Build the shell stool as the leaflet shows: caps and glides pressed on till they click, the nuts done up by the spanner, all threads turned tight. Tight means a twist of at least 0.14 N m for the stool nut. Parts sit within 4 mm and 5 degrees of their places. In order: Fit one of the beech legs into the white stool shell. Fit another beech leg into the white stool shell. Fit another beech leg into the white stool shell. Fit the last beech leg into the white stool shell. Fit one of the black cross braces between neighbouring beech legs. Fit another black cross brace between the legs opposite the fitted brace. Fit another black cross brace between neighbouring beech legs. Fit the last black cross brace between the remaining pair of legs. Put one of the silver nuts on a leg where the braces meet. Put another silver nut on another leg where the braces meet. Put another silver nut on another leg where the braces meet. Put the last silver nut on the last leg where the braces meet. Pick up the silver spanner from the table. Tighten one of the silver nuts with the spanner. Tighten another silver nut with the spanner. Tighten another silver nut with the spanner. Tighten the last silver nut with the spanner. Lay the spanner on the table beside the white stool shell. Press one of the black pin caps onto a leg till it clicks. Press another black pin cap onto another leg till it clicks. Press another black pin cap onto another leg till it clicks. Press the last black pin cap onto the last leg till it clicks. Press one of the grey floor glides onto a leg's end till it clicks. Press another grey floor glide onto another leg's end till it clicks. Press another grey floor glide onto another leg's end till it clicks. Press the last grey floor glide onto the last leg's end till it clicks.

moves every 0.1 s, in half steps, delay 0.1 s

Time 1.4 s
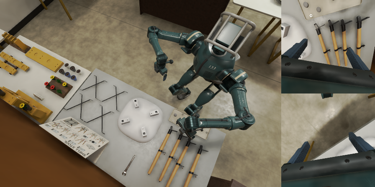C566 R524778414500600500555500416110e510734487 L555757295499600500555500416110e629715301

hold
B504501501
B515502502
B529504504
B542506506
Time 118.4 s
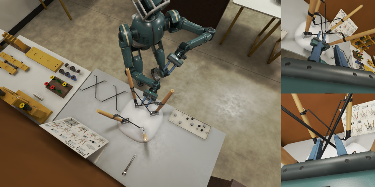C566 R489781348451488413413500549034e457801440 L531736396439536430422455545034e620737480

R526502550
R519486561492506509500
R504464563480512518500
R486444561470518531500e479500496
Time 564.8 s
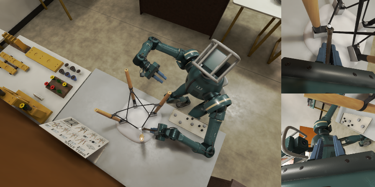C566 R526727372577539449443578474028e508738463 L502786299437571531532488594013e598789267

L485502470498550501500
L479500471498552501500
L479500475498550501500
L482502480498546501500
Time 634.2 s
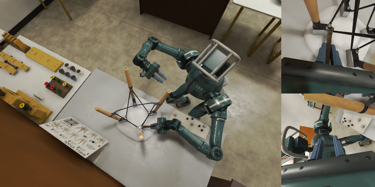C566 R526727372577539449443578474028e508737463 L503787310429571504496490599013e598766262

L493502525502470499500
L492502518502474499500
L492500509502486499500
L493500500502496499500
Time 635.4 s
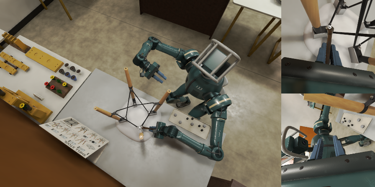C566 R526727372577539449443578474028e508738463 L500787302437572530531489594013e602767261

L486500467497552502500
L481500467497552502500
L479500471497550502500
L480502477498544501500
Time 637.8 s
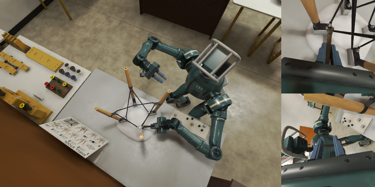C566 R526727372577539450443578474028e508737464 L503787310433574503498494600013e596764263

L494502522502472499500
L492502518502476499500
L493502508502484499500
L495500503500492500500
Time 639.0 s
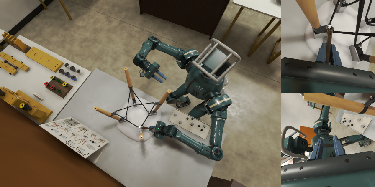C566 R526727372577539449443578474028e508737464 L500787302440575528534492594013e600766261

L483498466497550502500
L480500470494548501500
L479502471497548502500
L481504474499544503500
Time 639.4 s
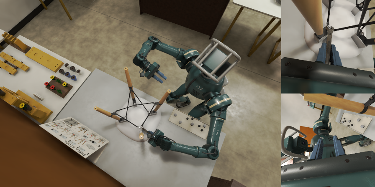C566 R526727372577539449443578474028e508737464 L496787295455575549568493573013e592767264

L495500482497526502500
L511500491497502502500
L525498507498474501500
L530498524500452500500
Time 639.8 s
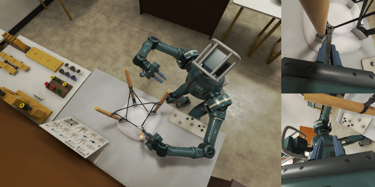C566 R526727372577539449443578474028e508737464 L497787293456575549570495571013e593767264

L529498539500440500500e568484477
L525500543500436500500
L517498546503436501500
L507500544503442501500
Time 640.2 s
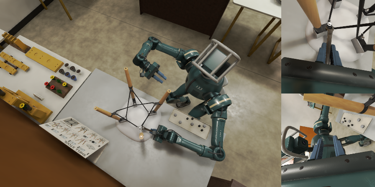C566 R526727372577539449443578474028e508737463 L503787302438574524530495595013e603764261

L501500530502460499500
hold
hold
L500502500501500502500
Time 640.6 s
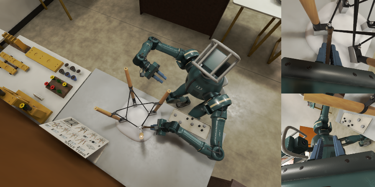C566 R526727372577539450443578474028e508737463 L503787306435574514513494599013e601763261

hold
hold
L501500513499486498500
L500500528498470497500
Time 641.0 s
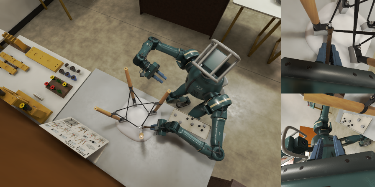C566 R526727372577539450443578474028e508737463 L503787307434574510509494599013e600763261

L497500534499464498500
L493502532501468502500
L490502527503472501500
L491502517503476498500
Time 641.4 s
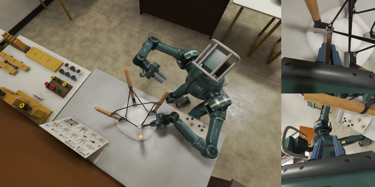C566 R526727372577539450443578474028e508737463 L502786313433574492482494598013e589762265

L490504510501484497500
L493504500
L497502488502506499500
L499500478502518499500
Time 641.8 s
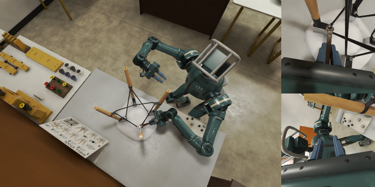C566 R526727372577539449443578474028e508737463 L501787314434574490478493597013e587762266

L501500469499532498500
L500500461499544498500
L497500455500552500500
L494500457498554501500
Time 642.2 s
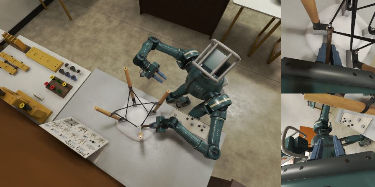C566 R526727372577539449443578474028e508737463 L501786307435575513511492599013e598764262

L490500459497554502500
L485500462497554502500
L482500464498554501500
L478500466500554500500
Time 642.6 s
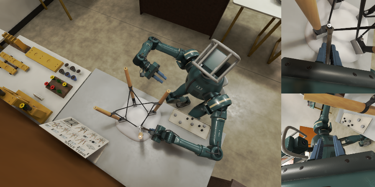C566 R526727372577539449443578474028e508737463 L498786298446575538551493586013e598766262

L477500472498554501500
L480502477499548503500
L493502483501530502500
L510500494500506500500
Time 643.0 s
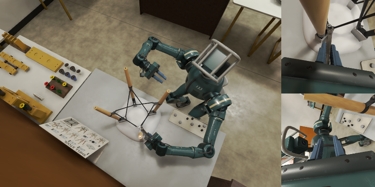C566 R526727372577539449443578474028e508737463 L495787293462575554576493564013e588767266

L524498509498474501500e550490478
L531496526498450501500e574488472
L533496537498440501500
L525498543500434500500
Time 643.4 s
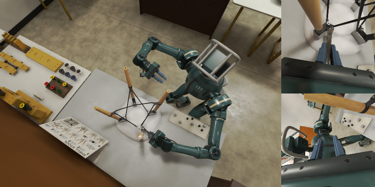C566 R526727372577539449443578474028e508738463 L501787298447575538553495584013e601765261

L515498547500436500500
L507502544500442500500
L502502531501458502500
L499500510503482501500
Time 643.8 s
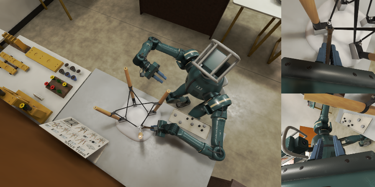C566 R526727372577539449443578474028e508738463 L503787306435575513514495599013e601762261

L498500501
hold
hold
L498500501500500500500
L494502506500498500500
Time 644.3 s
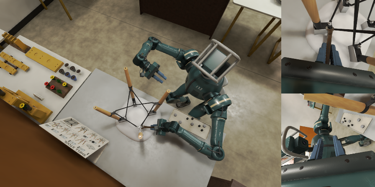C566 R526727372577539449443578474028e508738463 L503787307435575513513494599013e601762261

L493502511500492500500
L496500516499486498500
L497500518499482498500
L495502519502478499500
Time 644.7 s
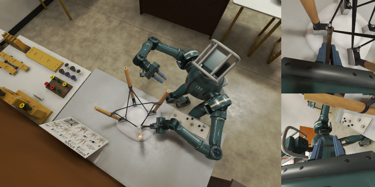C566 R526727372577539449443578474028e508738463 L501787309433574505502495600013e596762262

L494502513502482499500
L494502506499490498500
L494498494502504499500
L495498484503516501500
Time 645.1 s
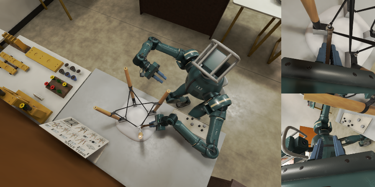C566 R526727372577539449443578474028e508738463 L500787311434575501495494600013e593761264

L499500478501528502500
L497498471500536500500
L496498470497540499500
L494498469496542500500
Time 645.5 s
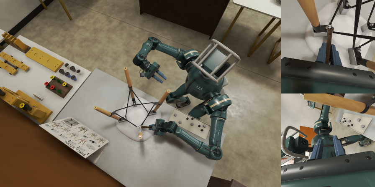C566 R526727372577539449443578474028e508738463 L499787305437575519521493597013e599763262

L491500468497544502500
L486500467498546501500
L483500471497544502500
L482500473497542502500
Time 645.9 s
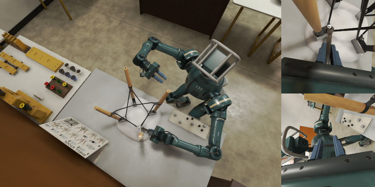C566 R526727372577539449443578474028e508738463 L497787298448575540554493584013e596765263

L482500476497542502500
L480500477498542501500
L490500483498528501500
L505500488
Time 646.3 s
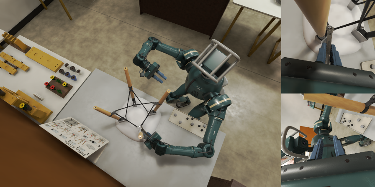C566 R526727372577539449443578474028e508738463 L493787294461575553576493565013e587766267

L523498500497482502500
L534498515498458501500
L532498532500442500500
L527500542500436500500e553480484
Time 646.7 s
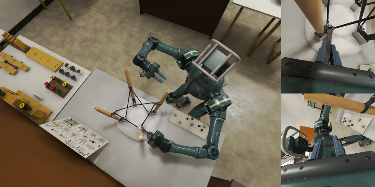C566 R526727372577539450443578474028e508738463 L499787297448576540556495583013e598765262

L520500546501436502500
L511500547501438502500
L503502537503452501500
hold
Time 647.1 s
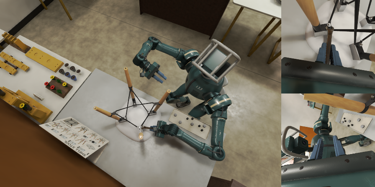C566 R526727372577539449443578474028e508738463 L502787306434574514515495599013e600762261

L500500504503496498500
hold
L500502500
L502502499
L504502500499500498500
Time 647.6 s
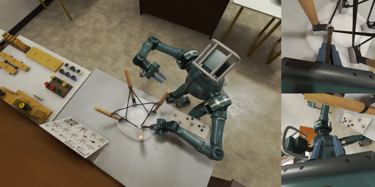C566 R526727372577539449443578474028e508738463 L502787307434574513513494599013e600762261

L505502509498492497500
L503500517500482496500
L500500528501474497500
L495502531502470499500
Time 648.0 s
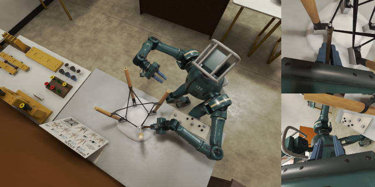C566 R526727372577539449443578474028e508738463 L502787308434575505502495600013e596761262

L494502529502470499500
L493504525502472499500
L495504515502480499500
L497502506501492497500
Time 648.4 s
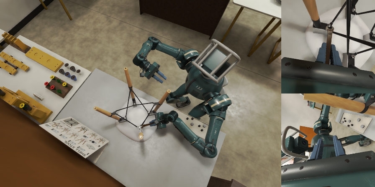C566 R526727372577539449443578474028e508738463 L501787314434574490479494598013e587760266

hold
hold
L495506503497496499500
L492506502496494500500
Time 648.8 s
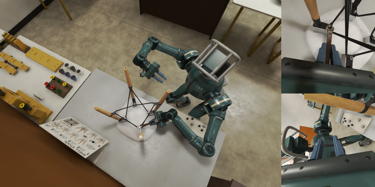C566 R526727372577539449443578474028e508738463 L501787314434574489477494597013e586760267

L492506493497504499500
L494506481499518498500
L499506470501534497500
L503504461501546497500
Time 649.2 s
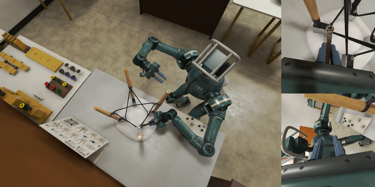C566 R526727372577539449443578474028e508738463 L500787312433574494486496599013e591761264

L502500460499552498500e555502480
L498498460499554498500e539500487
L493500460500556500500
L487500461500558500500
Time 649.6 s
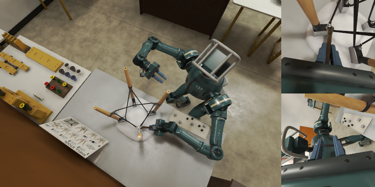C566 R526727372577539449443578474028e508738463 L500787304437575521526496596013e601762261

L485500465498558501500
L479500468498558501500
L477502472500556500500
L478502478500552500500
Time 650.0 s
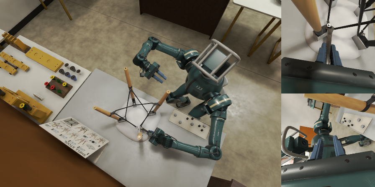C566 R526727372577539449443578474028e508738463 L496787296451575544563496577013e593764264

L489502488500536500500
hold
hold
hold
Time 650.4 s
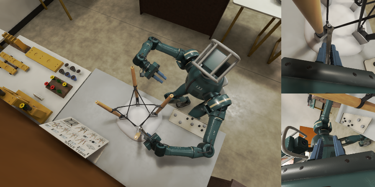C566 R526727372577539449443578474028e508738463 L494787293461575553578496563013e587765266

hold
L503498498
L508494498497496499500
L519494510497476499500
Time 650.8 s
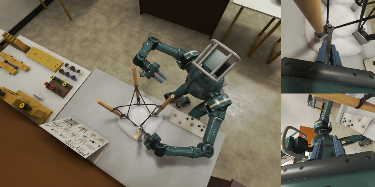C566 R526727372577539449443578474028e508738463 L494787293461576553578496563013e588764266

L529496527498452501500
L531498538498440501500
L525500543500436500500
L517500546500436500500
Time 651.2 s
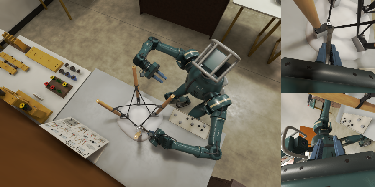C566 R526727372577539450443578474028e508738463 L500787299445576534550498587013e601762261

L509504543501440502500
L503502533503460501500
L499502514
hold
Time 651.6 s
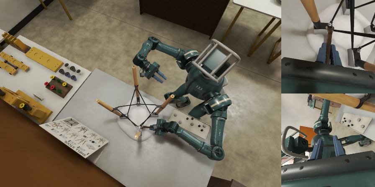C566 R526727372577539450443578474028e508738463 L501787307435575512515498599013e599761262

hold
L502502487501522497500
L499500475500542496500
L494500466501550497500
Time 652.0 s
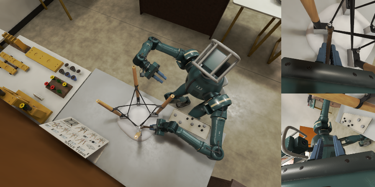C566 R526727372577539449443578474028e508738463 L501787305438576519526497597013e601761261

L490500467500550500500
L485500465500550500500e480502505
L481500467501548502500
L476498470499548503500
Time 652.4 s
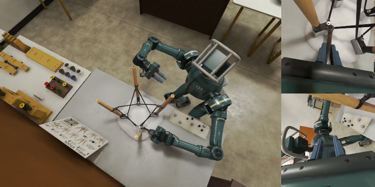C566 R526727372577539449443578474028e508738463 L499787297450576541560496580013e596763262

L475500473499546503500
L482498485498528501500
L492500498500506500500
L501498506498494501500
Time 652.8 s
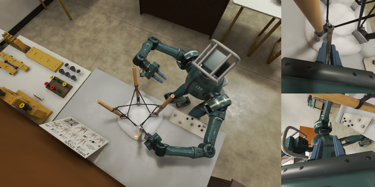C566 R526727372577539449443578474028e508738463 L494787293462576552579497562013e588763266

L506500510498488501500
L510500513500482500500
L509500516502480499500
L502500511503488498500
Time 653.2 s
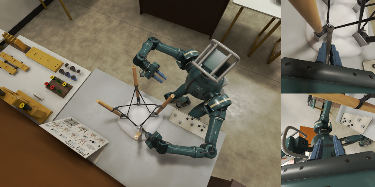C566 R526727372577539449443578474028e508738463 L495787295455576547571498571013e593763264

L494500506
L489500502502508499500
L492500498501512502500
L493502495501514502500
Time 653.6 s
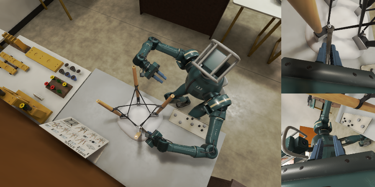C566 R526727372577539449443578474028e508738463 L494787296456576548570496571013e590763265

L493500495500516500500
L494500494500516500500
L498500497500514500500
L498500497500512500500
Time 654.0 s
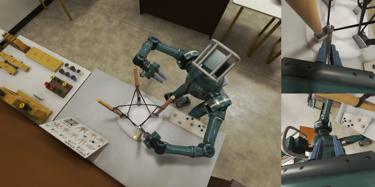C566 R526727372577539449443578474028e508738463 L493787295460576551576497565013e587763266

hold
hold
L501500502502506499500
hold
hold
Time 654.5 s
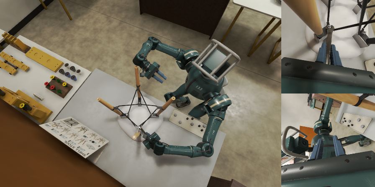C566 R526727372577539449443578474028e508738463 L492787294461576551578498563013e586763267

hold
L501500502503508498500
hold
L502500503
hold
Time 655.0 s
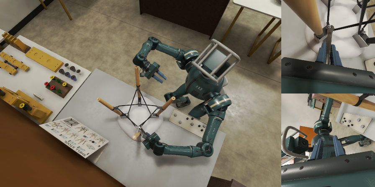C566 R526727372577539449443578474028e508738463 L492787294461576552578497562013e586763267

hold
L506500503498502501500
L513502502496500505500
L516500500497500502500
L517500497500500500500
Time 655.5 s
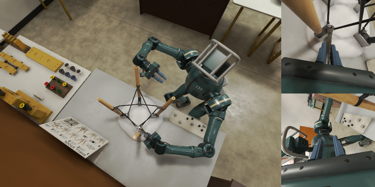C566 R526727372577539449443578474028e508738463 L494787294458577549577501564013e589763265

L519500505502490499500
L519500512502480499500
L511498507500484500500
L504498502500492500500
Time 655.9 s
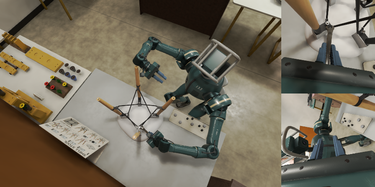C566 R526727372577539449443578474028e508738463 L497787296454577545570501571013e594763263

L499500498
hold
R502498503 L502498496
R509488525 L525494488
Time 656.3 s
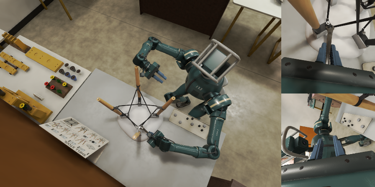C566 R526727372577539450443578474028e508738463 L497787295454577544569500572013e595763263

R521474545 L553484484
R530468548499498505500 L574466492502504499500
R529468530498496513500 L584450509505508497500
R525468483495492528500 L589438530509510495500
